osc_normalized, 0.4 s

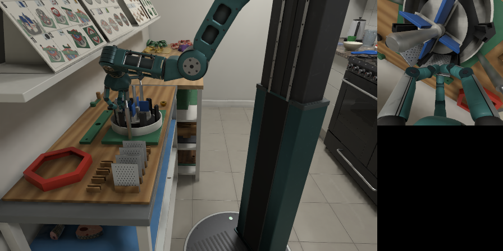R 419 -341 137, 6 -24 -97, 43 88 -19, 3, tips 0 -8 150, 7 4 151, -11 6 152. Base. Camera 525 600 527, -35 -81 -47, -92 40 0

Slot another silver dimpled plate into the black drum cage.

[0.000, 0.000, -0.002, 0.000, 0.000, 0.000, 0.60, 0.000, -0.035, 0.010, 0.044, 0.023, 0.013, -0.040, 0.023, 0.011, 0.000, 0.000, 0.000]
